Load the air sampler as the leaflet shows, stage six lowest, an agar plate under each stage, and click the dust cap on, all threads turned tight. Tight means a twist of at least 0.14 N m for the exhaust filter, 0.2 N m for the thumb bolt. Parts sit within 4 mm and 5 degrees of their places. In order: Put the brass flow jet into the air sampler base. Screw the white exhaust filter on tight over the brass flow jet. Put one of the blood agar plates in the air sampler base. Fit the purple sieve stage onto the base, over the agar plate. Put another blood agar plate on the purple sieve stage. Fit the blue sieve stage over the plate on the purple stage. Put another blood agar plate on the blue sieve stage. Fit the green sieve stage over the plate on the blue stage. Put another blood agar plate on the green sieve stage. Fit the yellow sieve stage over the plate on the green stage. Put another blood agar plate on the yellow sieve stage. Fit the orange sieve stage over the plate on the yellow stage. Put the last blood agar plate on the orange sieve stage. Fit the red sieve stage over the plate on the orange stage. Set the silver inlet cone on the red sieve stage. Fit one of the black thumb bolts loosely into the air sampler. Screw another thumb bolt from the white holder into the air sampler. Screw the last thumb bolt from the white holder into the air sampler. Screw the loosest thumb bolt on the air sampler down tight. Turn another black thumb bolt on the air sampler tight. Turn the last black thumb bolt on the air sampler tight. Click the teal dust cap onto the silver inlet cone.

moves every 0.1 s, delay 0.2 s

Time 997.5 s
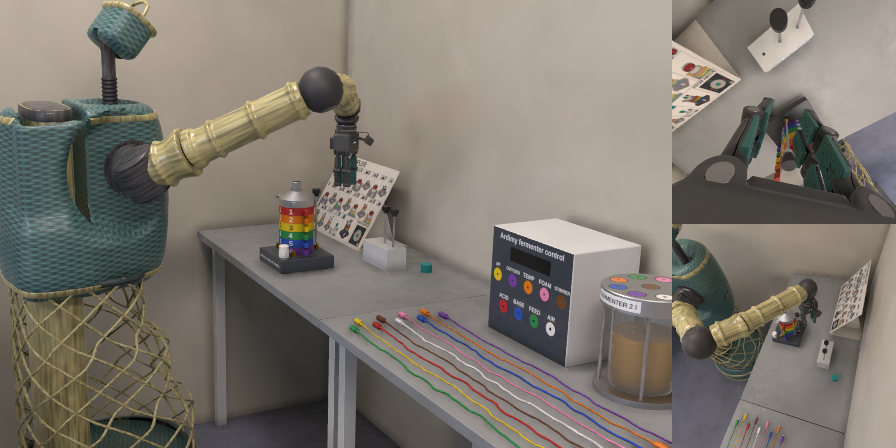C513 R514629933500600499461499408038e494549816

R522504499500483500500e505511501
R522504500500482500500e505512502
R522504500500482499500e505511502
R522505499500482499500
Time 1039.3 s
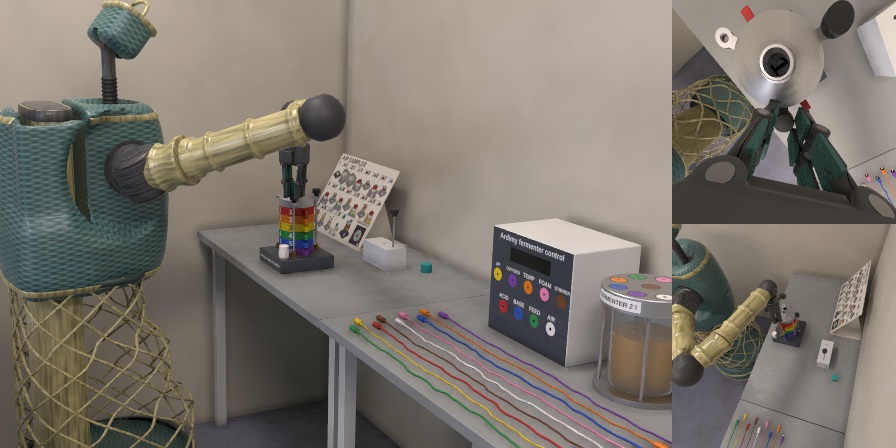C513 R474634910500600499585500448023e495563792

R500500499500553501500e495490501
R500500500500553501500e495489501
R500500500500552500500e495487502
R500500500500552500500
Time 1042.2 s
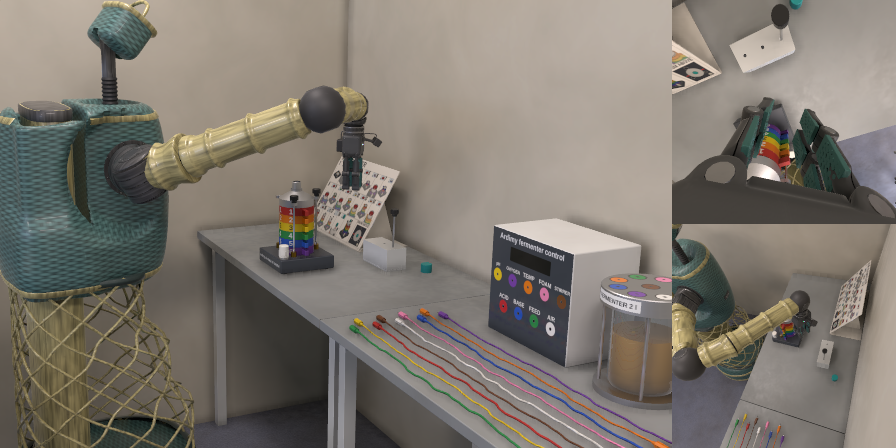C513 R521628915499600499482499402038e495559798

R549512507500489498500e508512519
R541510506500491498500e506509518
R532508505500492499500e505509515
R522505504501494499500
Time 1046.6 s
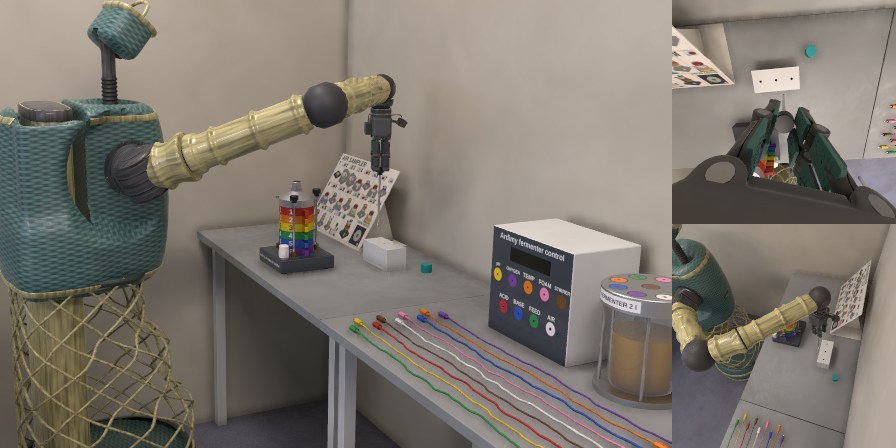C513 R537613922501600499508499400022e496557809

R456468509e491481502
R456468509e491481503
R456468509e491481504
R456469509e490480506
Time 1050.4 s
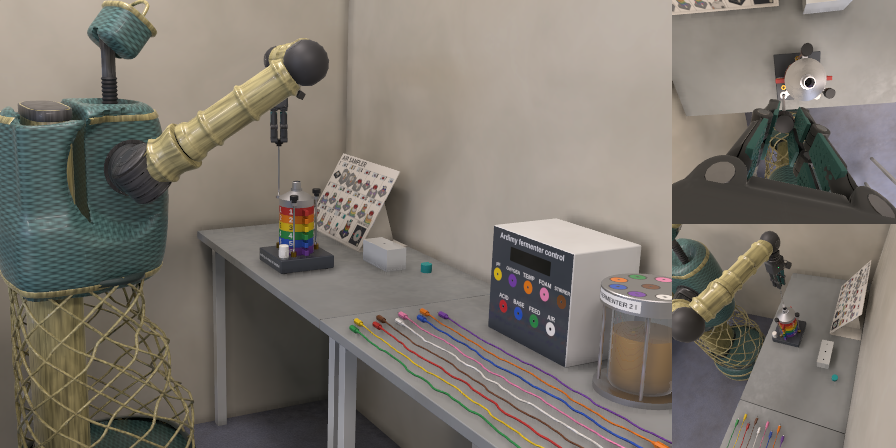C513 R461596936501600499508499400022e484532818

R500544501e511517506
R500542501e510515506
R499539500e509514506
R499533500e508513505
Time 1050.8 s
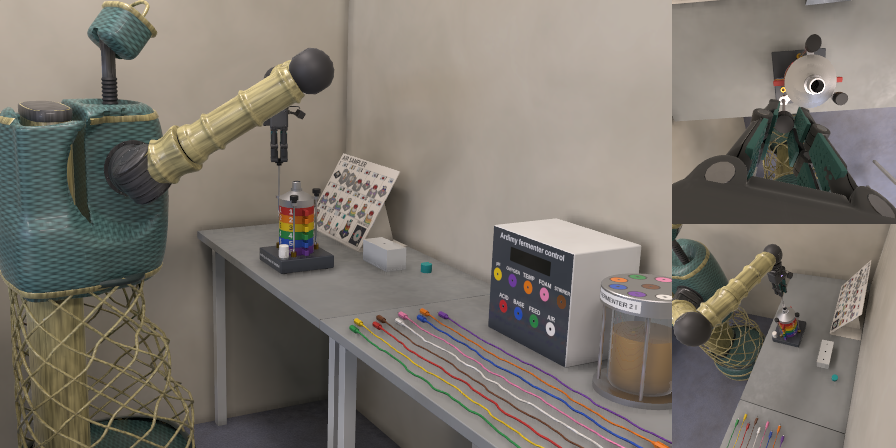C513 R461613936501600499508499400022e488538821

R500523500e505509504
R500514500e503505502
R499506501e502503501
hold
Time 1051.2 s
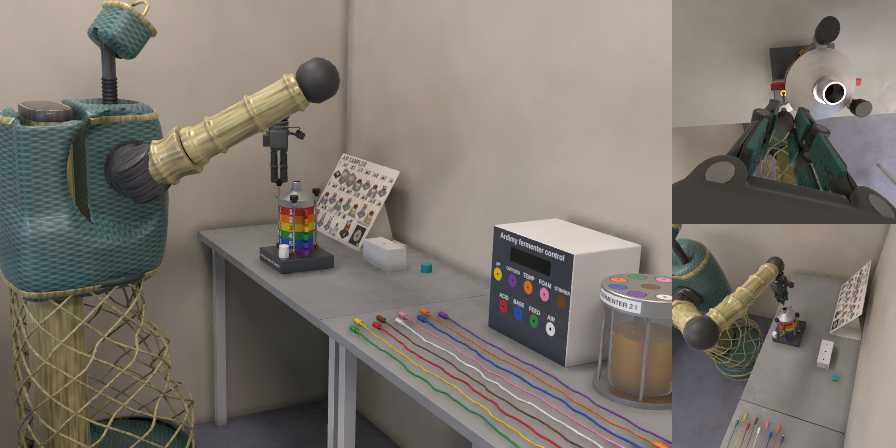C513 R461627936501600499508499400022e491543823

hold
R500499500
hold
hold
R500503500
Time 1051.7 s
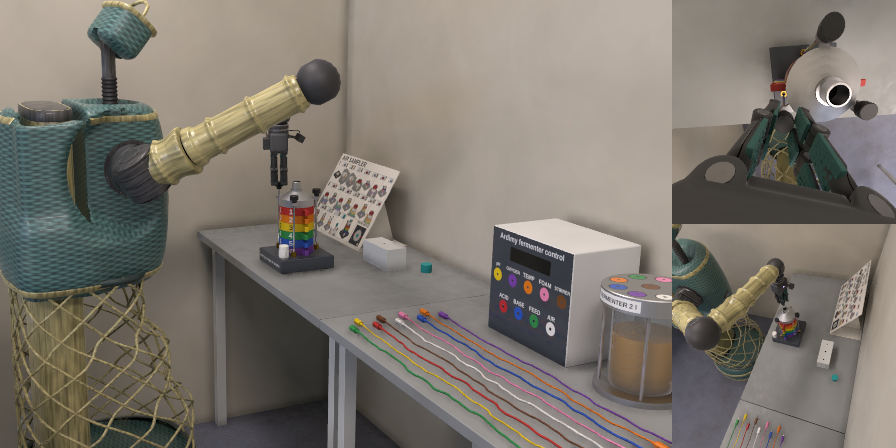C513 R461629936501600499508499400022e492544823

R499505500500501499500
R499506500
R499505500
R500506500
R500506500500500501500
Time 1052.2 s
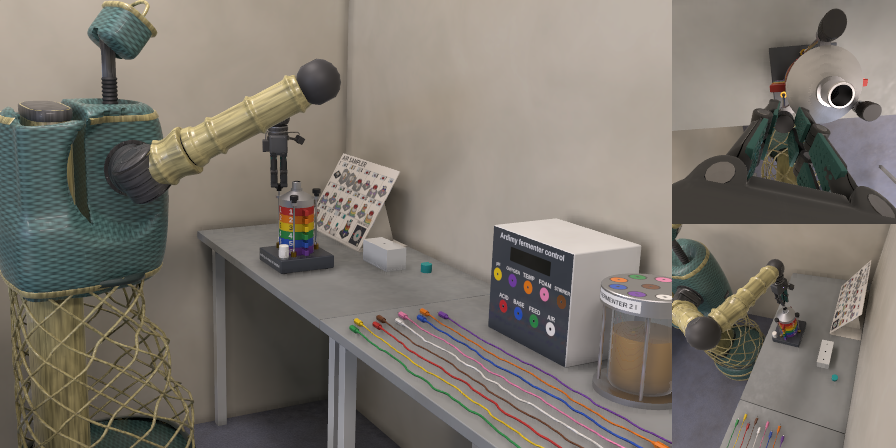C513 R461631936502600499508499400022e492544824

R500505501
R501503501500501502500
R502502501500506502500e502504499
R502502501500513501500
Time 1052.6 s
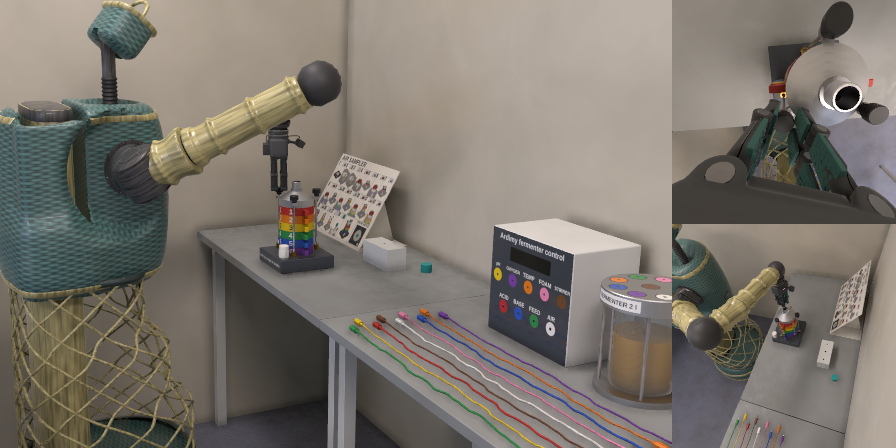C513 R461633936501600499507499400022e492545824

R502502502500516500500e498496501
R501502502500517499500
R500502502500517499500
R499502501500517500500e497494501
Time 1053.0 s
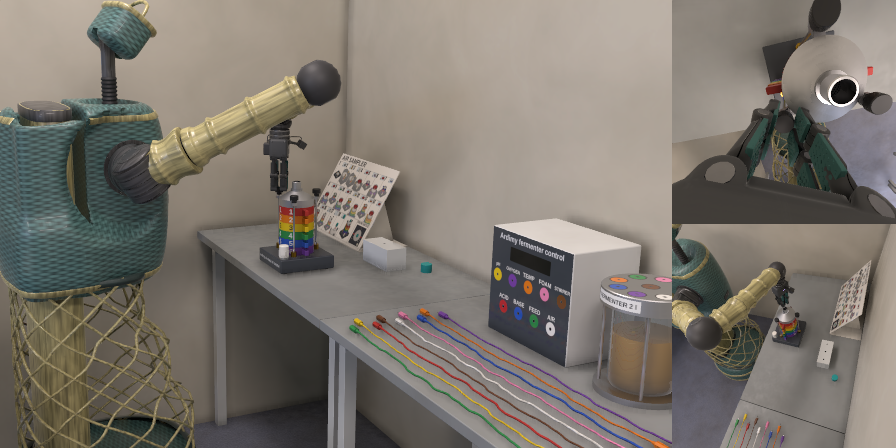C513 R461633936499600499492499400022e492544824

R499502500500517500500
R499502499500517500500e498496499
R500502499500517500500
R501502499500516500500
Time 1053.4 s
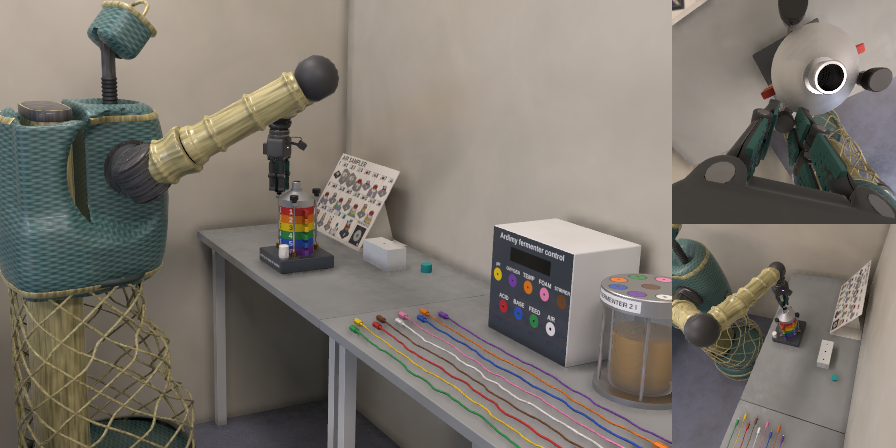C513 R461633936500600499467499406022e490541825

R501502500500516500500e497495501
R500502501500518500500
R500502501500522500500e495492503
R500502501500524500500
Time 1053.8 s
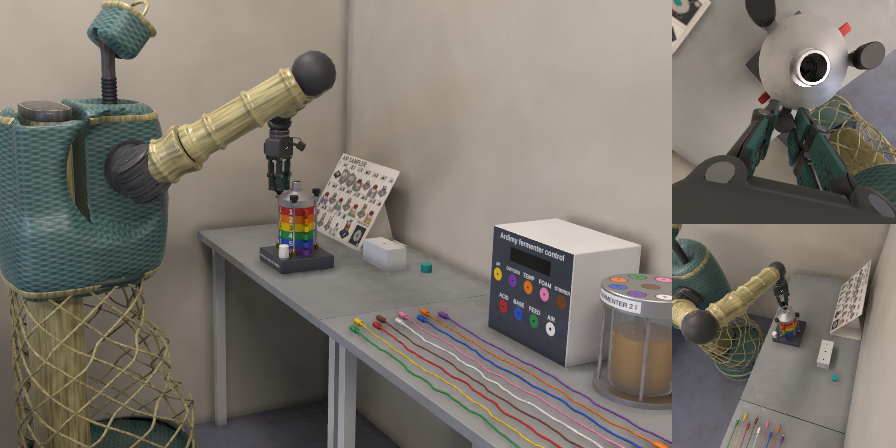C513 R461633936500600499445499416022e489539825

R500500501500516500500
R500498501500506500500
hold
hold
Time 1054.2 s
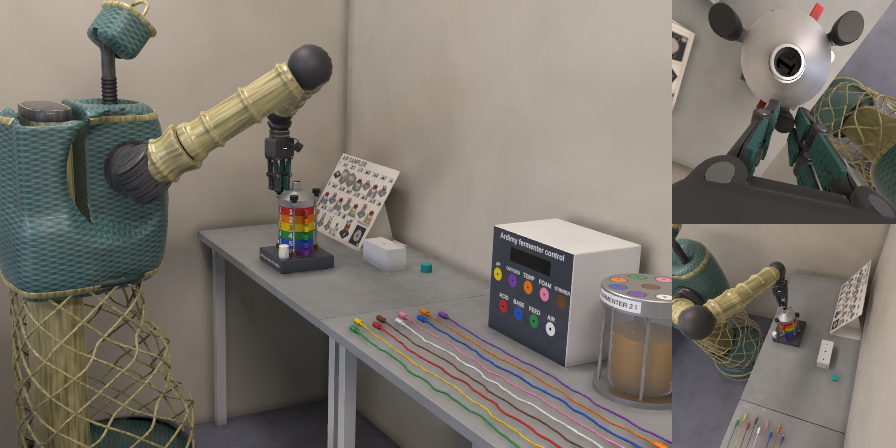C513 R461633936500600499423499436022e486535826

R500498501500500500510
R500498501500500500508
hold
hold
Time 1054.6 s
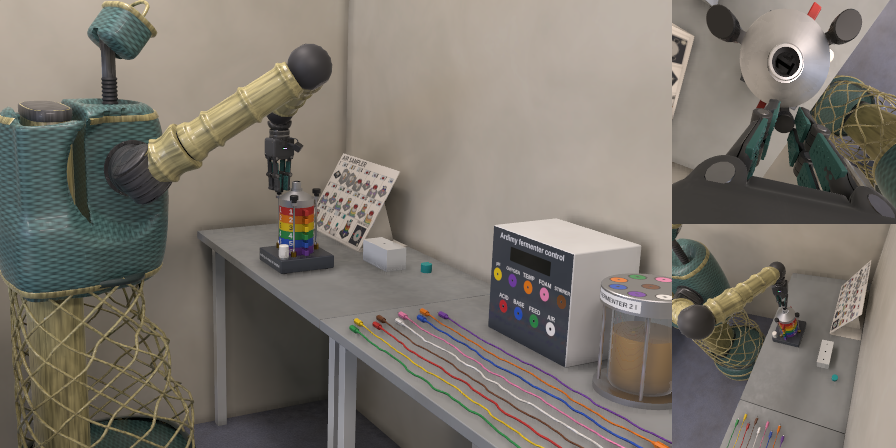C513 R461633936500600499423499436028e486534826

R500499500500488500500e505508498
R500499500500467500500e511516496
R500499499500452500500e513521496
R500500500500448500500e513522496
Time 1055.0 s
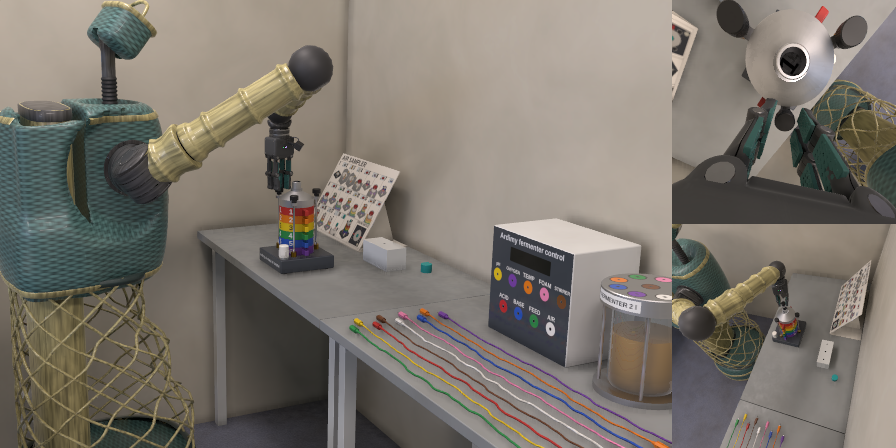C513 R461633937500600499433499426030e487536826

R500500500500447500500e512522497
R500500500500447500500e510520499
R500500500500447500500e510519498
R499500500500447500500e509520499
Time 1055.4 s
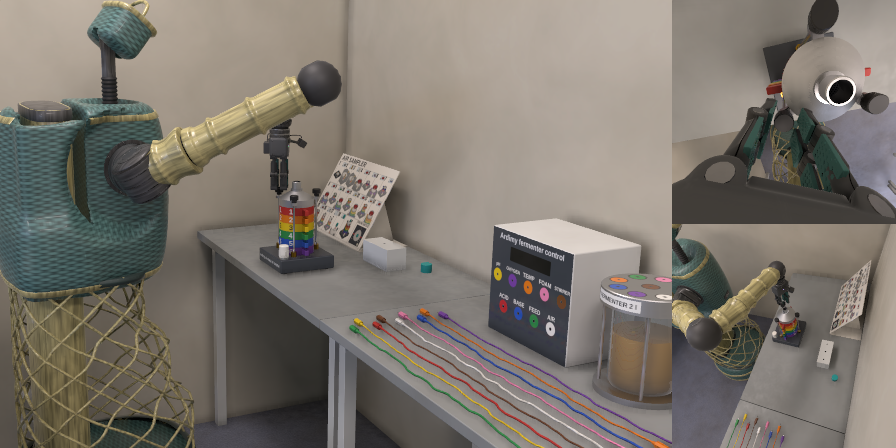C513 R461632936500600499505499400030e492545824

R500500501500447500500e508518500
R500500500500447500500e508518499
R500500500500448500500e508518499
R500500500500448500500e507517500
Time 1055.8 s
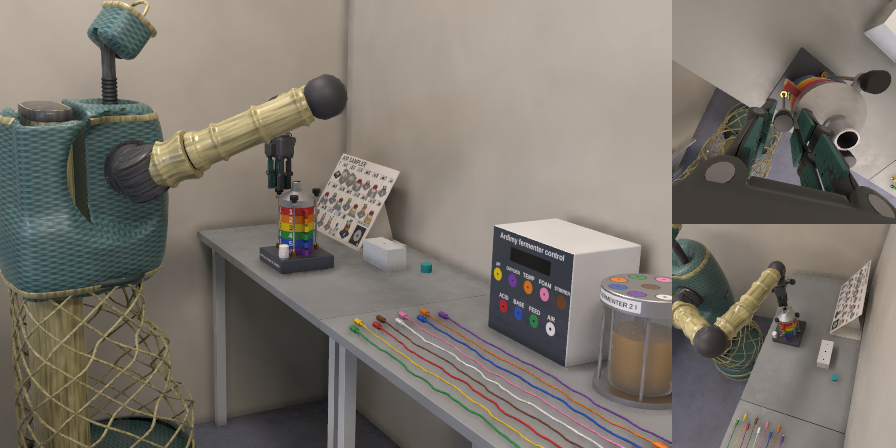C513 R461632936500600499576499435030e496553823

R499500500500447500500e506516500
R499500501500447500500e506516500
R500500500500448500500e505516501
R500500500500449500500
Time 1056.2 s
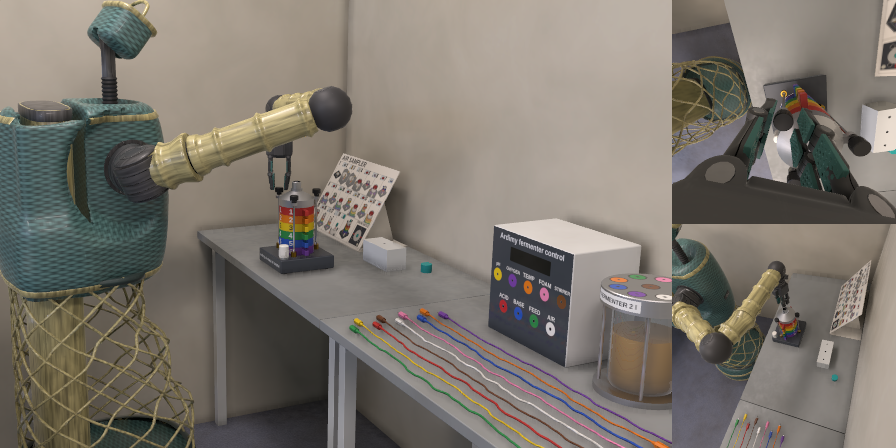C513 R461632936500600499600500509030e499561823

R500500500500449500500e505515501
R499500501500449500500
R500501500500450500500e504514501
R500500500500450500500e504514500
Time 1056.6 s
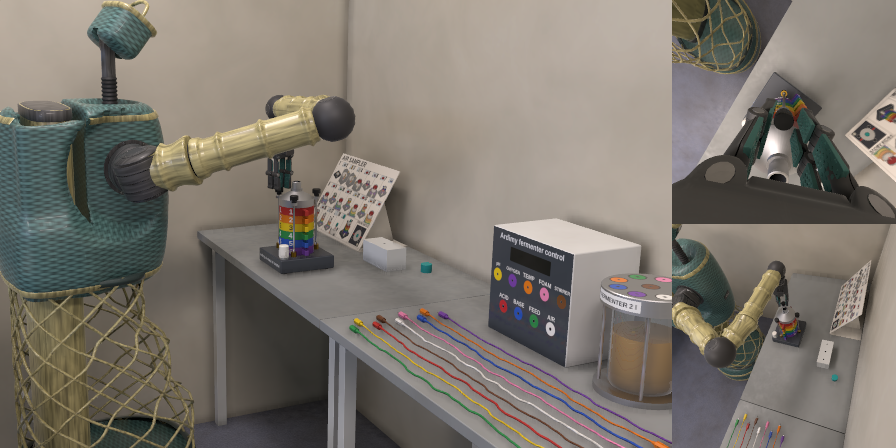C513 R461632936500600499564501577030e501567823

R500499500500450500500e504514501
R500500500500450500500
R500500501500449500500e503512502
R500500500500449500500e503514502
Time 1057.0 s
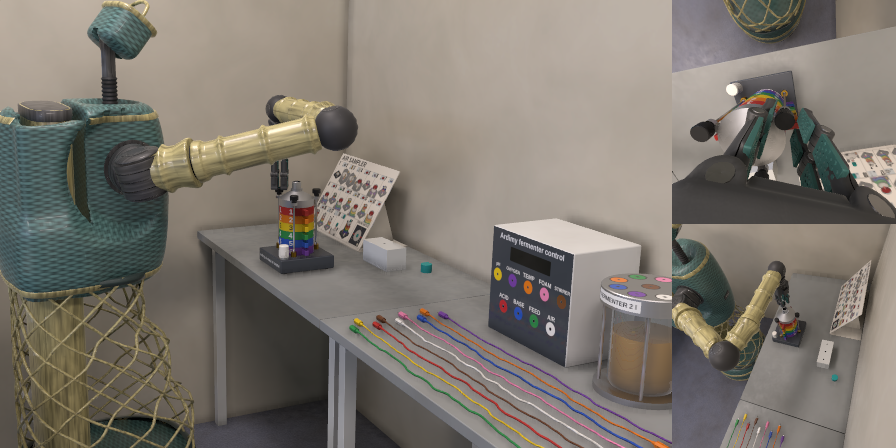C513 R461632936500600499493501600030e503573824

R500500500500454500500
R499501500500471500500e502508500
hold
R499501500
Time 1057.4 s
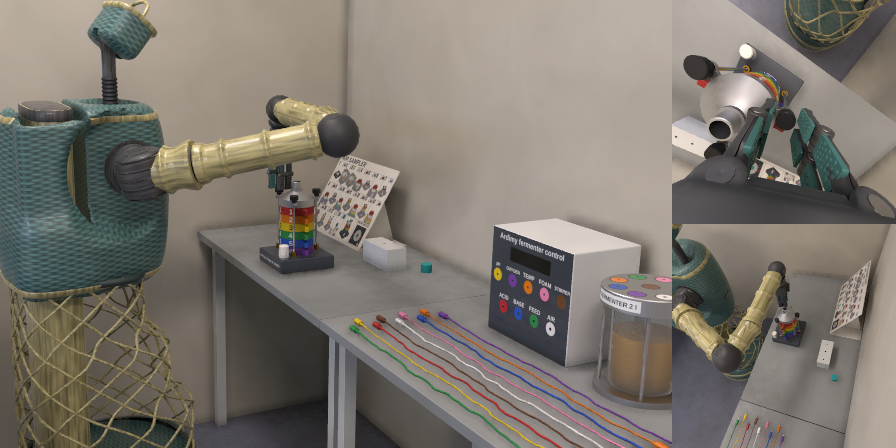C513 R461632936500600499430501572030e504578824

R500500500
R500500500500500500484
hold
hold
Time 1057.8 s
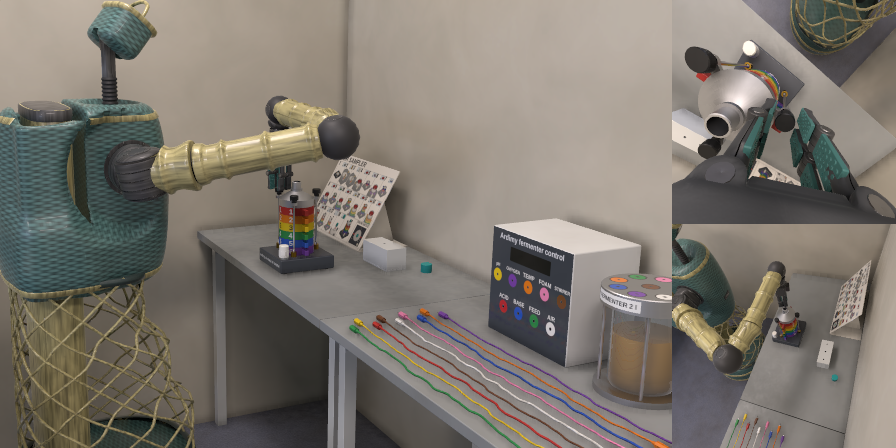C513 R461633936500600499428501569030e505579824

hold
R501500500500512500500
R501500500500532499500e499493498
R501500500500547499500
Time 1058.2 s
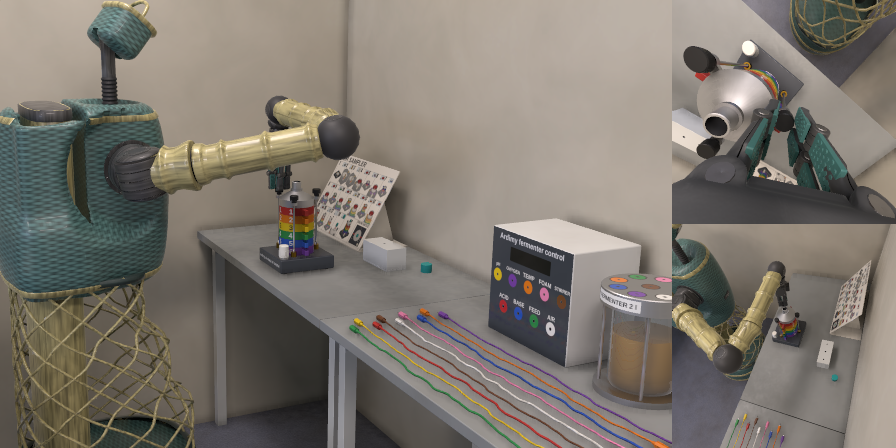C513 R461633936500600499429500570022e505579824

R501500500500551500490e497487498
R501500500500552500500e497489498
R501500500500552500500e497489499
R501500500500552500500
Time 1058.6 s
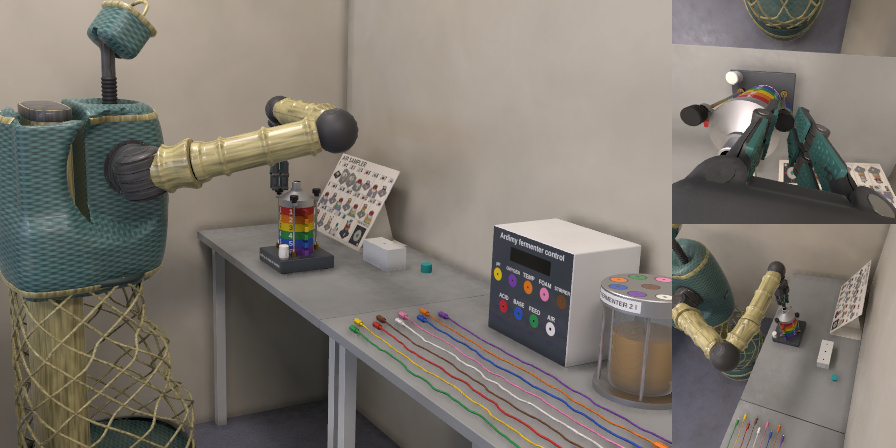C513 R461633936500600499489501599022e504575824

R501500500500551500500e496486498
R501500500499552499500e496487500
R501500500499552500500
R500500500500551500500e495485500
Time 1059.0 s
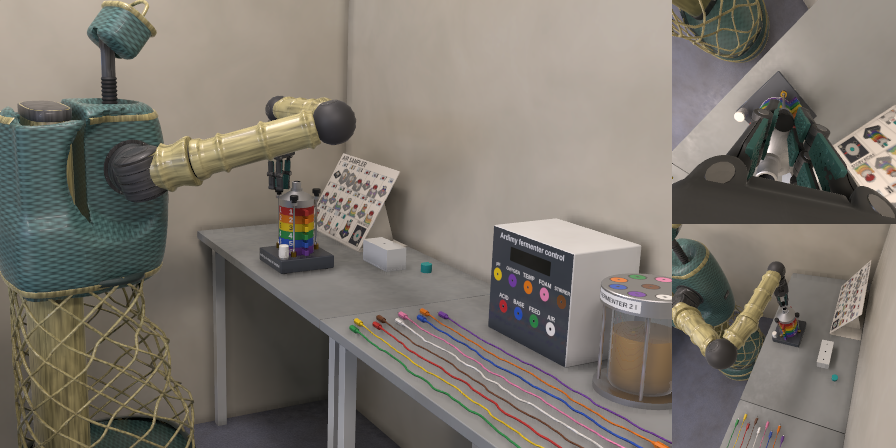C513 R461633936500600499562501578022e502570823

R500500500500551500500e496487500
R501500500499551500500e496487500
R500500500499551500500
R500500500500551500500e493483500
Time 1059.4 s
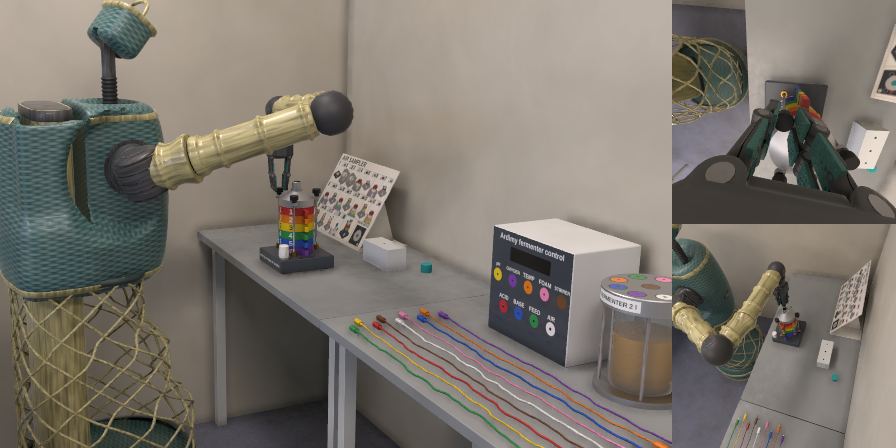C513 R461633936500600499599500512022e500563823

R500500500500551500500e494485500
R500500500499551500500e494484500
R500500500499551500500e493483501
R500500500500551500500
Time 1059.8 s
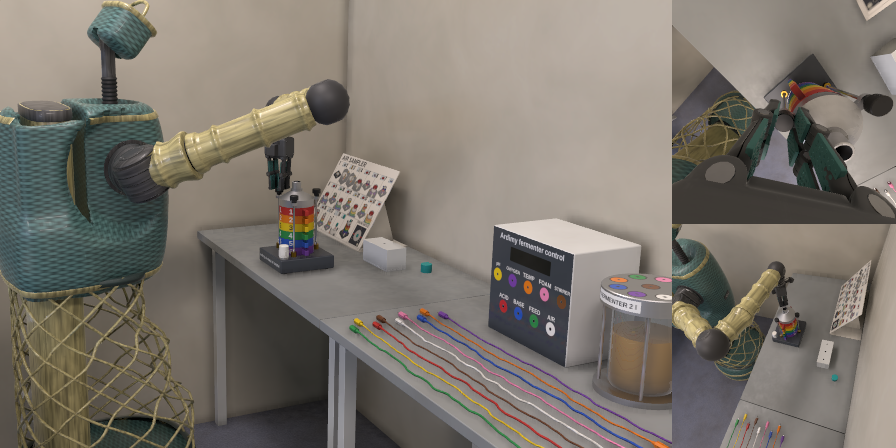C513 R461633936500600499579500439022e498557823

R500500500500552500500e491481502
R500500500499553500500e491482502
R500500500500553500500e490481503
R500500500500553500500e489479503
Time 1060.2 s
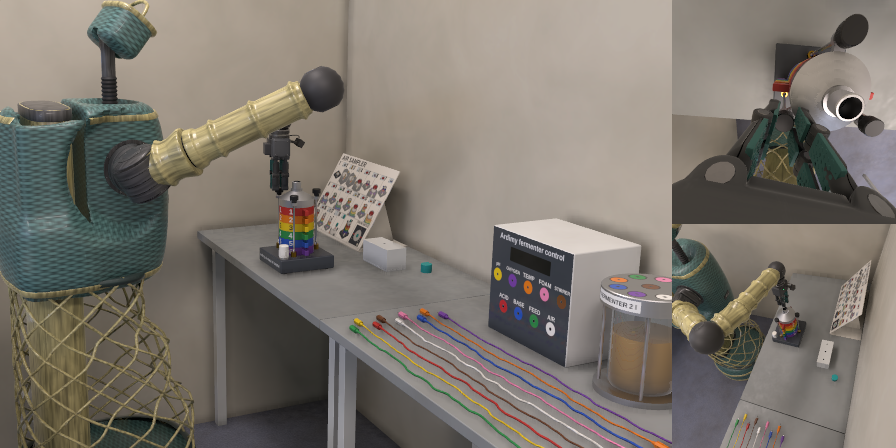C513 R461633936500600499513499401022e494548823

R500500500499553500500e488478505
R500500500499553500500e486478505
R500500500499540500500
R500500500500518500500
